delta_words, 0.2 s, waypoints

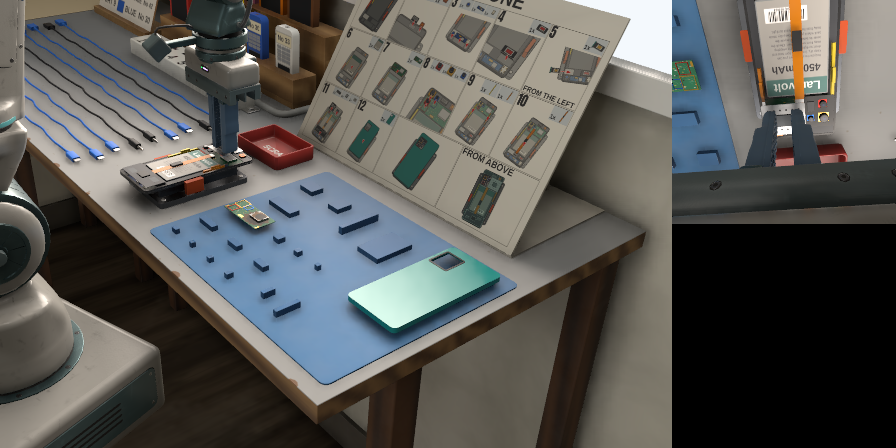R -136 455 994, 0 100 1, -63 0 78, 13. Camera 509, 2 50 86, 100 -3 0

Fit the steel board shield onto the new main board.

R down 7 tipaway 0 close 13
